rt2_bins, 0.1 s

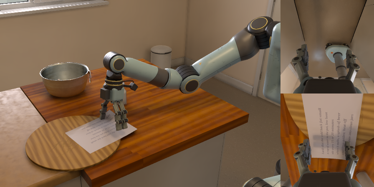R 641 -380 944, 16 11 -98, 15 -99 -8, 96. L 608 241 856, -10 0 -99, 0 -100 0, 104. Camera 1105 507 1565, -50 -75 -45, -83 55 0

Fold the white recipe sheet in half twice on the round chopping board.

0 127 126 128 123 137 131 0 128 128 128 128 128 128 0
